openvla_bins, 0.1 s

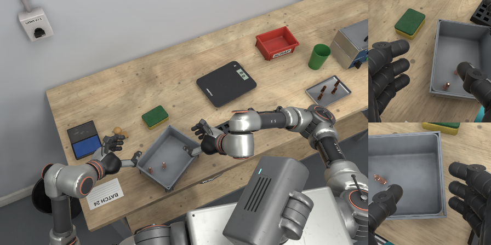R 34 61 1172, -58 -3 82, 58 -72 38, 53, tips 0 -41 145, 23 30 147, 0 30 147, -23 30 147. L -187 85 1084, 44 -32 84, 85 45 -28, 55, tips 0 41 145, 23 -31 147, 0 -31 147, -23 -31 147. Base. Camera 1180, 0 -49 -87

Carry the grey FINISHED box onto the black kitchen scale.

131 126 130 127 127 129 91 128 124 128 128 128 128 128 129 128 128 129 128 133 134 143 122 125 134 85 128 125 128 128 128 128 128 128 128 128 128 128 128 128 128
